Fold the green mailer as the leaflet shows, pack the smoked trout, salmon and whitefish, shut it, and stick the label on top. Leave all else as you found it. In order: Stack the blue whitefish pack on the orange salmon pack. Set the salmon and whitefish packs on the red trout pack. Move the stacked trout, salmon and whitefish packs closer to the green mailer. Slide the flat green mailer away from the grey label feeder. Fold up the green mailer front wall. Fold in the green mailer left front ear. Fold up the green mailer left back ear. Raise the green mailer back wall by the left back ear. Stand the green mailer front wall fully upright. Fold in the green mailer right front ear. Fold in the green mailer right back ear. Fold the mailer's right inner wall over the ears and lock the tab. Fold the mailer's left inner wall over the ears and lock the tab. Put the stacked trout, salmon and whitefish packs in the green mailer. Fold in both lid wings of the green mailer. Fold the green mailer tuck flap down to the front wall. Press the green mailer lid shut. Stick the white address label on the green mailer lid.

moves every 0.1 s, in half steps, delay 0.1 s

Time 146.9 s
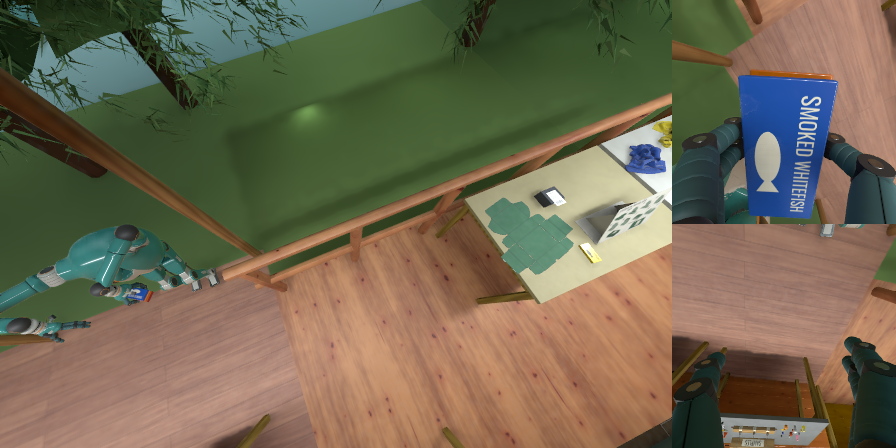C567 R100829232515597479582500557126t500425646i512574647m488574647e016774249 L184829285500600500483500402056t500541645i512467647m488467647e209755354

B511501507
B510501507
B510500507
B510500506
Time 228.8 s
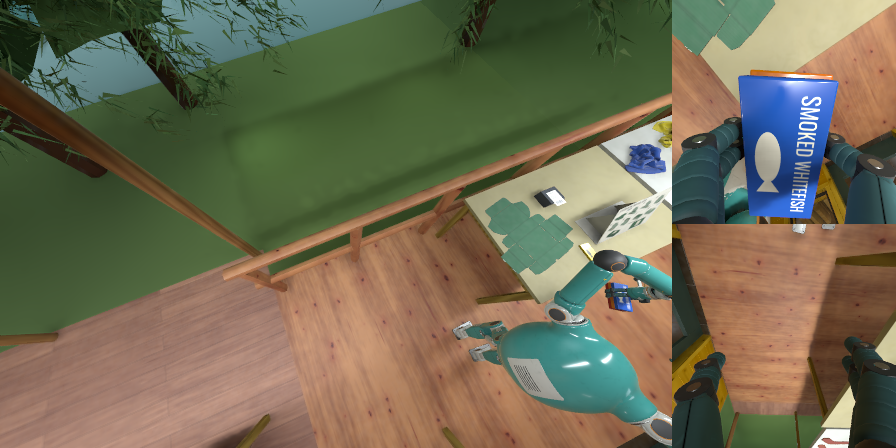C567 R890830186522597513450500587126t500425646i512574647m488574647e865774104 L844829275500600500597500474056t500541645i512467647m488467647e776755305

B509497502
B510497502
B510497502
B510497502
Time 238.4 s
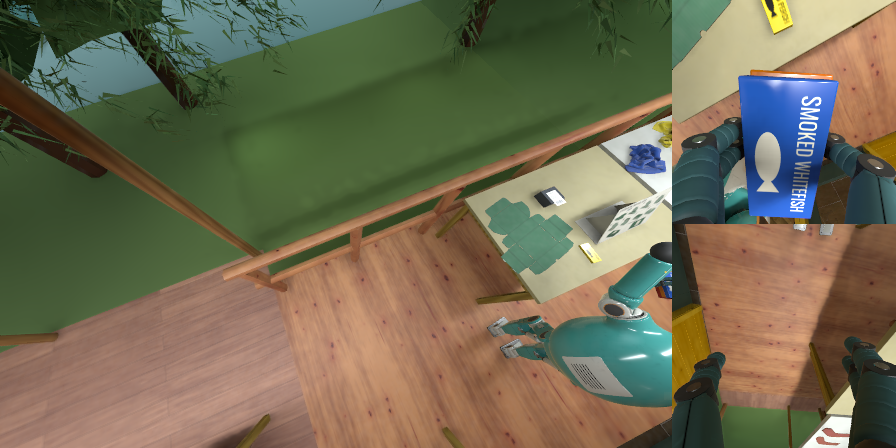C567 R962830205521597515442500581126t500425646i512574647m488574647e945774120 L908829288500600500599500484056t500541645i512467647m488467647e838755312

B503499501
hold
hold
B502500500
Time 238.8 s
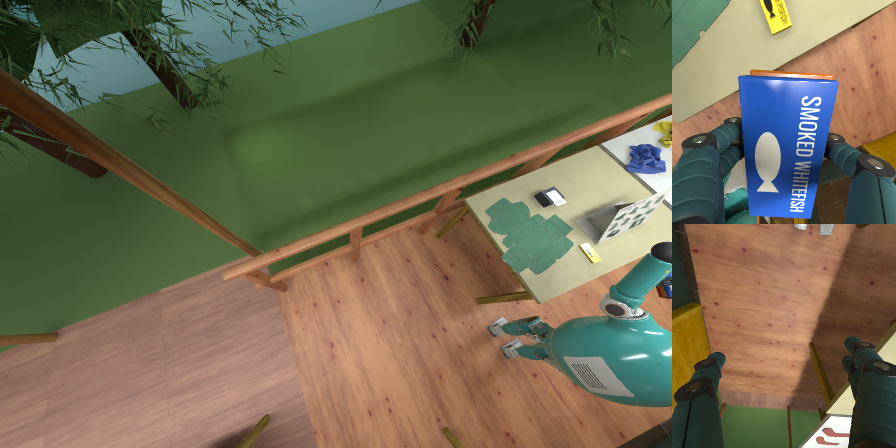C567 R962830205521597515442500581126t500425646i512574647m488574647e946774121 L908829288500600500599500484056t500541645i512467647m488467647e839755312

B504499500
B506498501
B508498502
B509497502
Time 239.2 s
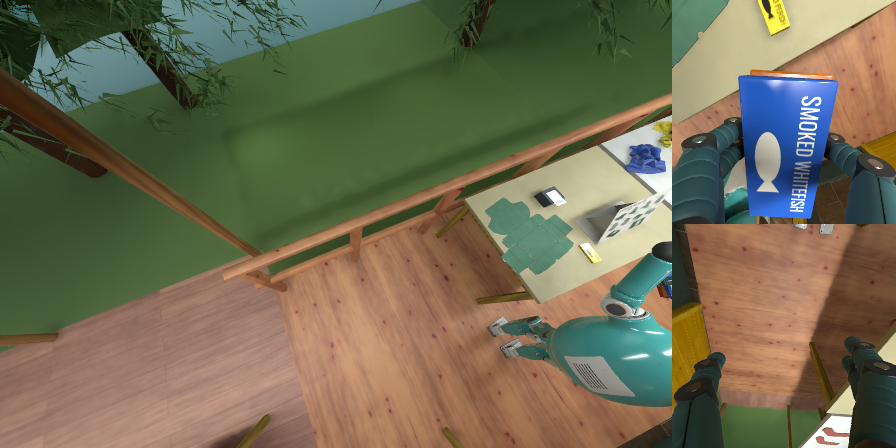C567 R965830206521597515442500581126t500425646i512574647m488574647e949774122 L910829289500600500599500484056t500541645i512467647m488467647e841755313

B509497502
B509497502
B509497502
B508498501
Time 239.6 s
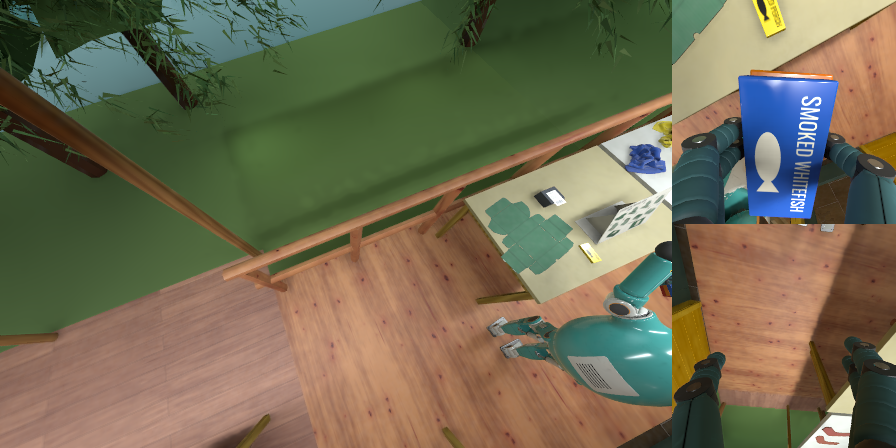C567 R969830207521597515441500581126t500425646i512574647m488574647e953774123 L914829290500600500599500485056t500541645i512467647m488467647e844755313

B507498501
B505498501
B504499501
hold
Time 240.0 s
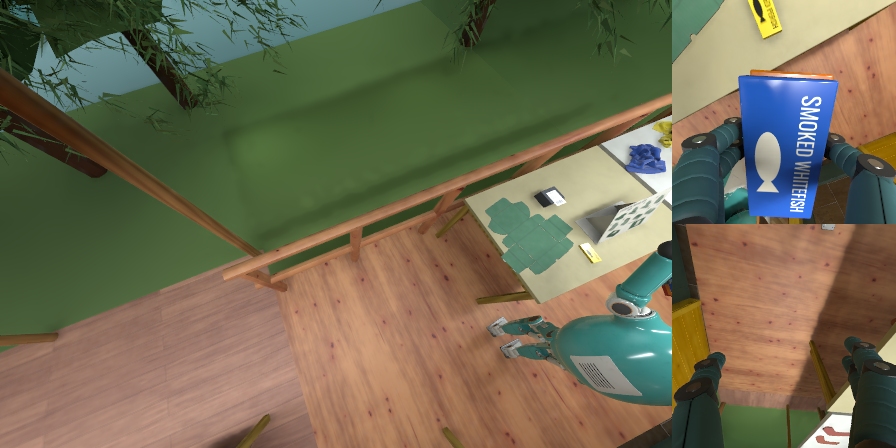C567 R971830208521597515441500581126t500425646i512574647m488574647e956774123 L916829290500600500599500485056t500541645i512467647m488467647e846755314

hold
hold
hold
hold
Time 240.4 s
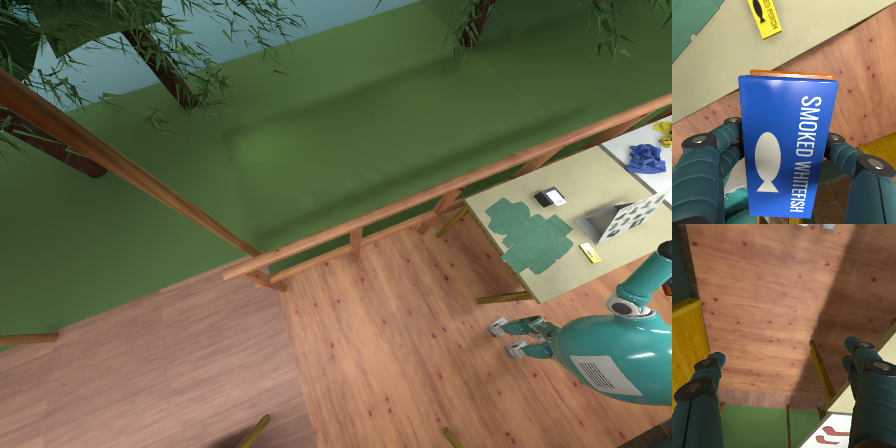C567 R971829208521597515441500581126t500425646i512574647m488574647e956774123 L916829291500600500599500485056t500541645i512467647m488467647e846755314

hold
hold
hold
R487514510496486495500 L469522526500498500500e475530538
R473528518492470492500 L441546552500494500500e444552564
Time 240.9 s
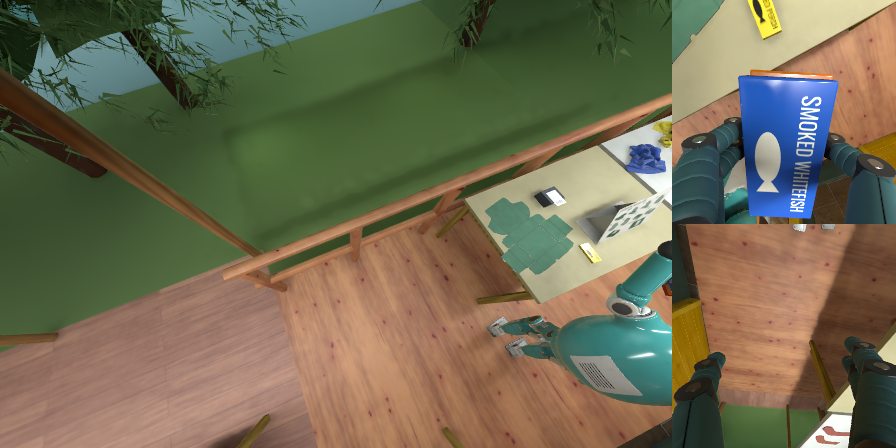C567 R971831208521597515438501578126t500425646i512574647m488574647e957774124 L914830292500600500599500485056t500541645i512467647m488467647e844757317

R467536524489464489500 L428558566500492500500e428562566
R467534524489464489500 L428554566500494500500e424566557
R468534522492466490500 L428552562500494500500
R470534521492466490500 L428554562500494500500
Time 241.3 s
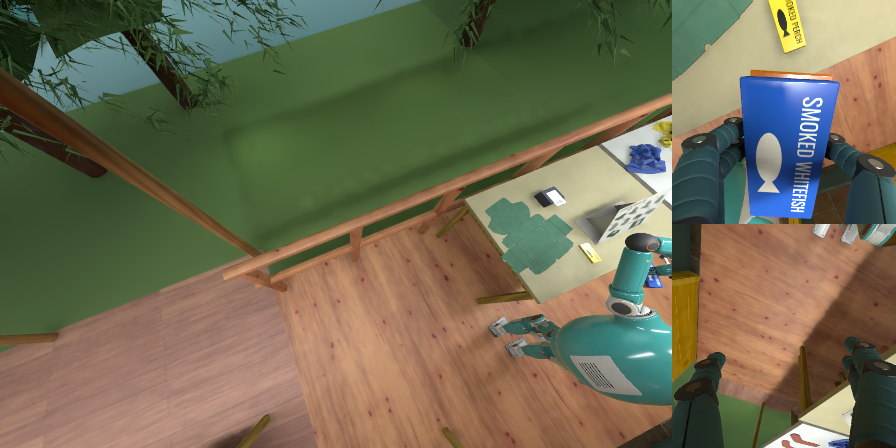C567 R963839214525596514419513557126t500425646i512574647m488574647e960774131 L897844308501600500600499491056t500541645i512467647m488467647e828772330

R468534522491464489500 L428556562501494502500
R468534522489464489500 L429556564501494502500e425632539
R468534522490466491500 L431554563501494502500e422644526
R470534521492466490500 L428554562500494500500e424644503
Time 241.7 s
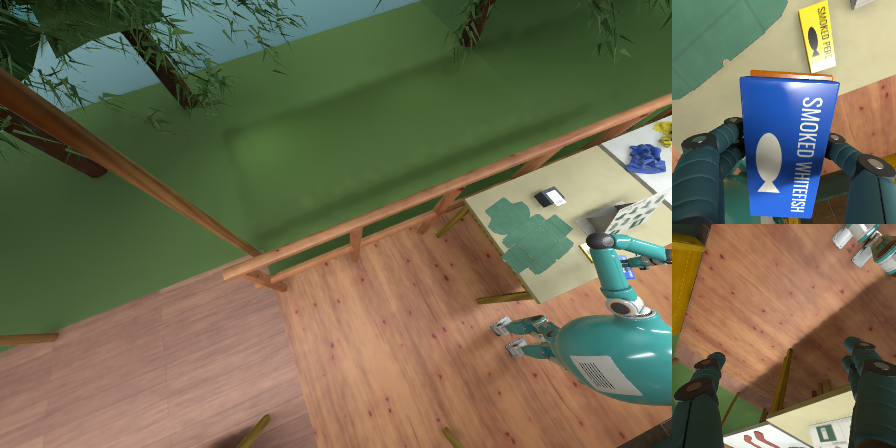C567 R956847219529595513408524532126t500425646i512574647m488574647e963774141 L882856321501600499600499495056t500541645i512467647m488467647e811800339

R470536521491464489500 L426556563503492501500e424626484
R468534522489464489500 L432556565503492501500e432610472
R468534522490464491500 L449560571501490502500e452582472
R470534521492466490500 L475560571501488502500
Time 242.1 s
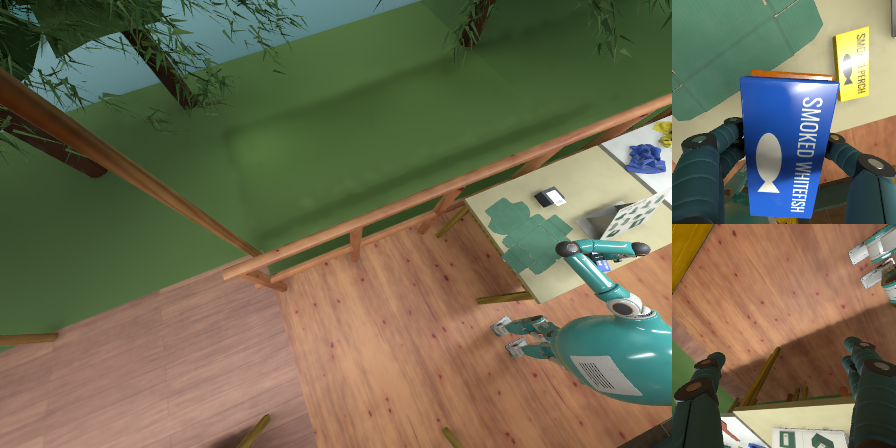C567 R950853223532594514405532508126t500425646i512574647m488574647e966775152 L870868333501600499600499501056t500541645i512467647m488467647e797825334

R470534521492466490500e505504560 L526550558501486502500
R470534521492466490500 L571534540502486499500
R475530519492470492500 L586520525502488499500
R478526515492474492500 L579510513502490499500
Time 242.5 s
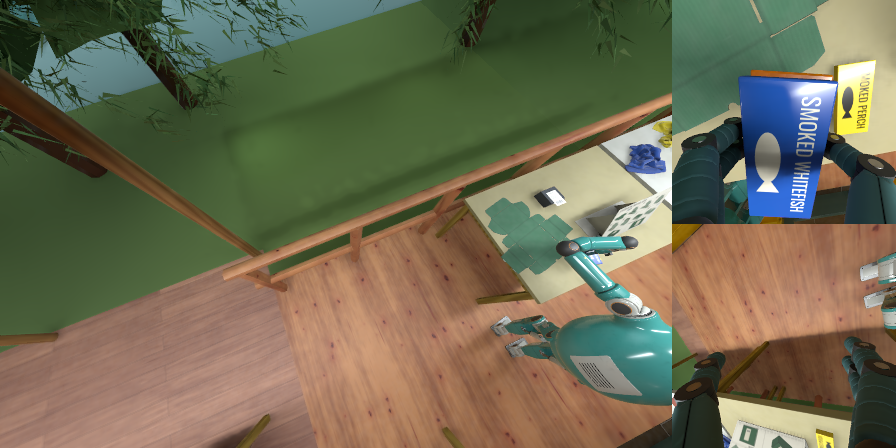C567 R944861228536592517410538481126t500425646i512574647m488574647e967777165 L883877343500600500599500511056t500541645i512467647m488467647e806819339

R480522515493476494500 L571502510502490499500e570486523
R479522513493478494500 L570502508499490498500e569520521
R480522515495478493500 L572506507499492498500
R480518515495478493500 L577502509502492499500
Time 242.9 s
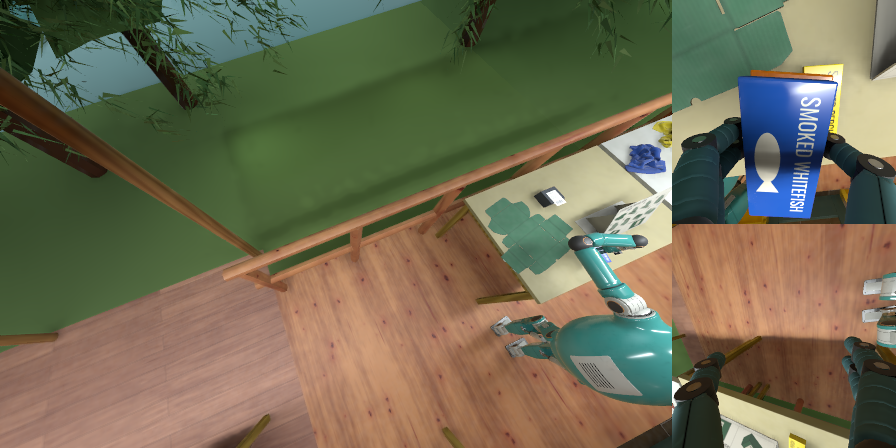C567 R940864231538591518416542466126t500425646i512574647m488574647e966778174 L896878345500600500599500517056t500541645i512467647m488467647e821820344

R486520508495486498500 L587512505500490500500
R497504503499494498500 L603506509501488497500
L608508510500488500500
L610508509500488500500
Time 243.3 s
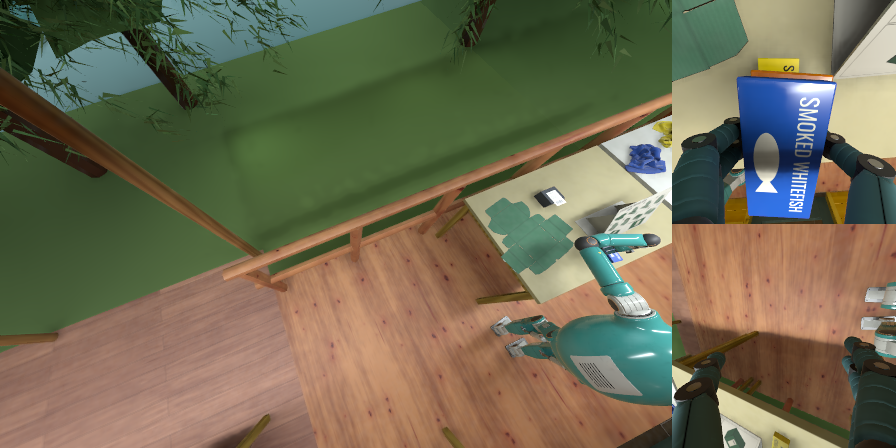C567 R938867232538591519419542460126t500425646i512574647m488574647e966779177 L919881346499600499597501526056t500541645i512467647m488467647e843832344

L608508510501488497500
L606512511501488497500
L593522510502488499500
L577532507502492499500
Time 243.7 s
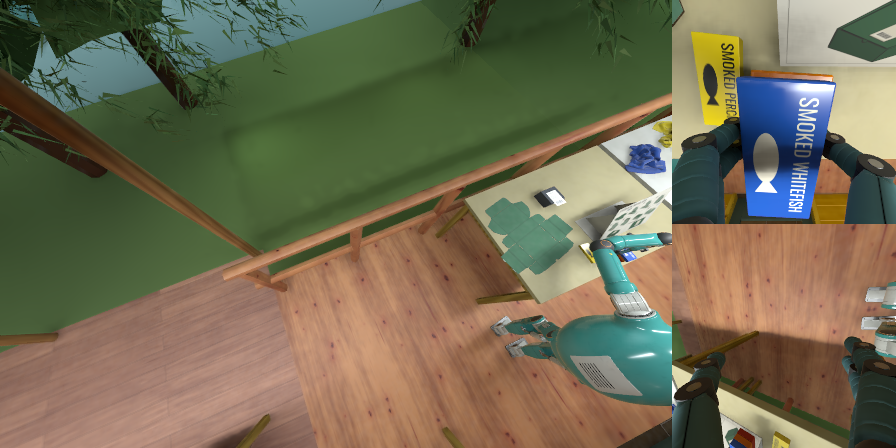C567 R938867232538591519419542460126t500425646i512574647m488574647e966779177 L939884348499600500594501533056t500541645i512467647m488467647e866836339

L548542506501494497500
L521550504
L505554502
L500550500
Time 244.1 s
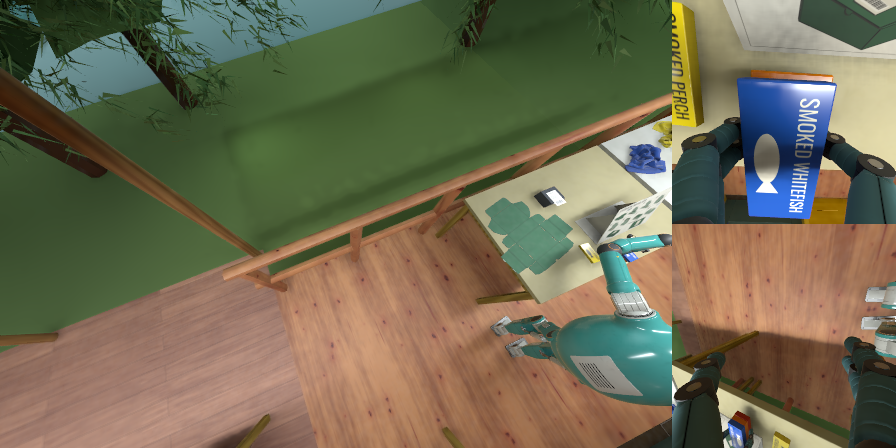C567 R938867232538591519419542460126t500425646i512574647m488574647e966779177 L945896349500600500593500536056t500541645i512467647m488467647e872840336

L500532500
hold
hold
hold
L498502501
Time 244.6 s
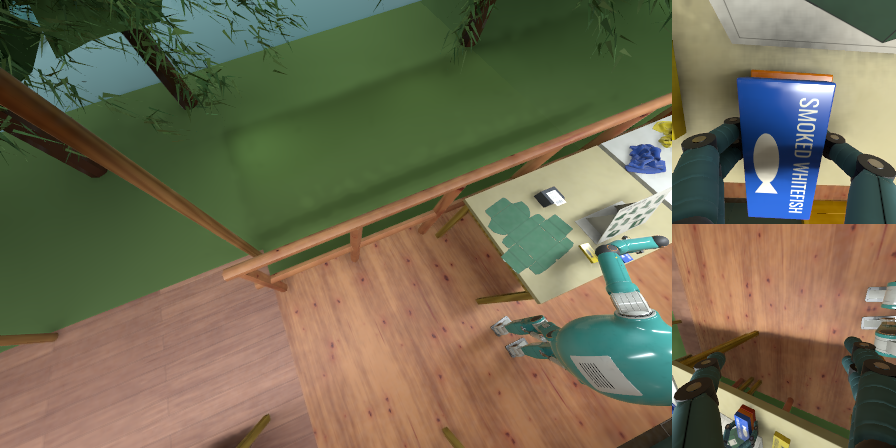C567 R938867232538591519419542460126t500425646i512574647m488574647e966779177 L945899349500600500593500536056t500541645i512467647m488467647e872842335

L500504500
hold
hold
L500504500
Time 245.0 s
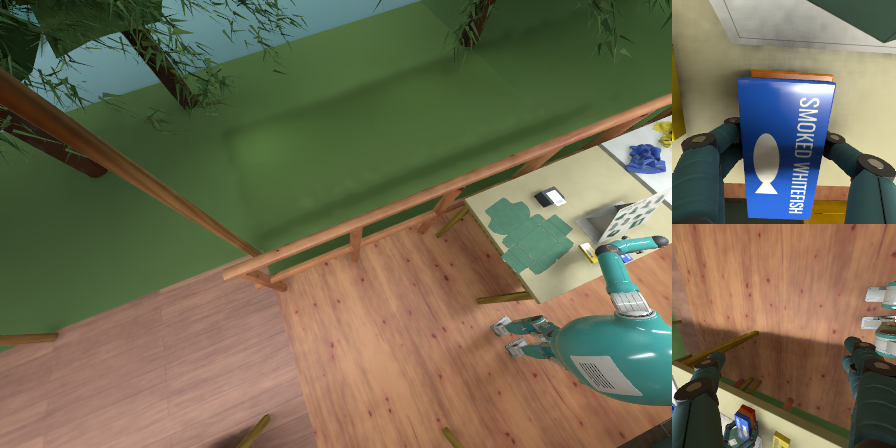C567 R938867232538591519419542460126t500425646i512574647m488574647e966779177 L945899349500600500593500536056t500541645i512468646m488468646e872842335

Lt500493501i500503501m500504500
Lt500508504i500489503m500492502
Lt500525503i500471503m500474503
Lt500532499i500467501m500462500
